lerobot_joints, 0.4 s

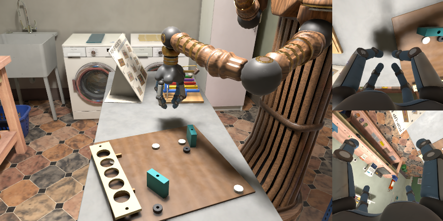R joints -51 115 59 88 -90 -96 -133, 774 -204 614, 57 3 -82, -1 100 3, 195, tips 0 -110 179, 109 0 179, 0 109 179, -109 0 179. L joints 38 83 -88 112 84 -94 20, 616 94 116, 0 -1 -100, -59 80 -1, 41, tips 0 30 179, 30 0 179, 0 -31 179, -30 0 179. Torso joints 306. Base. Camera 897 1077 611, -23 -85 -46, -97 25 3
{"right_j1.pos": -50.5, "right_j2.pos": 115.2, "right_j3.pos": 58.9, "right_j4.pos": 88.3, "right_j5.pos": -89.5, "right_j6.pos": -96.0, "right_j7.pos": -133.3, "right_grip.pos": 100, "right_thumb_x.pos": 0.0, "right_thumb_y.pos": -109.6, "right_thumb_z.pos": 178.9, "right_index_x.pos": 109.4, "right_index_y.pos": 0.0, "right_index_z.pos": 179.0, "right_middle_x.pos": 0.0, "right_middle_y.pos": 109.4, "right_middle_z.pos": 179.0, "right_ring_x.pos": -109.4, "right_ring_y.pos": 0.0, "right_ring_z.pos": 179.0, "left_j1.pos": 37.6, "left_j2.pos": 83.0, "left_j3.pos": -87.6, "left_j4.pos": 111.9, "left_j5.pos": 84.3, "left_j6.pos": -94.4, "left_j7.pos": 20.3, "left_grip.pos": 21, "left_thumb_x.pos": 0.0, "left_thumb_y.pos": 30.4, "left_thumb_z.pos": 178.6, "left_index_x.pos": 30.5, "left_index_y.pos": 0.1, "left_index_z.pos": 178.6, "left_middle_x.pos": 0.4, "left_middle_y.pos": -30.7, "left_middle_z.pos": 178.6, "left_ring_x.pos": -30.4, "left_ring_y.pos": 0.1, "left_ring_z.pos": 179.1, "t1.pos": 306.4, "forward.pos": 0.0, "left.pos": 0.0, "turn_left.pos": 0.0}

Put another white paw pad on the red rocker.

{"right_j1.pos": -50.4, "right_j2.pos": 115.3, "right_j3.pos": 58.9, "right_j4.pos": 88.1, "right_j5.pos": -89.6, "right_j6.pos": -96.1, "right_j7.pos": -133.2, "right_grip.pos": 100, "right_thumb_x.pos": 0.0, "right_thumb_y.pos": -109.6, "right_thumb_z.pos": 178.9, "right_index_x.pos": 109.4, "right_index_y.pos": 0.0, "right_index_z.pos": 179.0, "right_middle_x.pos": 0.0, "right_middle_y.pos": 109.4, "right_middle_z.pos": 179.0, "right_ring_x.pos": -109.4, "right_ring_y.pos": 0.0, "right_ring_z.pos": 179.0, "left_j1.pos": 45.5, "left_j2.pos": 84.0, "left_j3.pos": -87.5, "left_j4.pos": 104.9, "left_j5.pos": 84.6, "left_j6.pos": -93.7, "left_j7.pos": 6.0, "left_grip.pos": 21, "left_thumb_x.pos": 0.0, "left_thumb_y.pos": 29.7, "left_thumb_z.pos": 178.8, "left_index_x.pos": 30.6, "left_index_y.pos": 0.2, "left_index_z.pos": 178.5, "left_middle_x.pos": 0.4, "left_middle_y.pos": -31.3, "left_middle_z.pos": 179.2, "left_ring_x.pos": -29.9, "left_ring_y.pos": -0.1, "left_ring_z.pos": 179.3, "t1.pos": 304.5, "forward.pos": 0.0, "left.pos": -0.2, "turn_left.pos": 0.0}
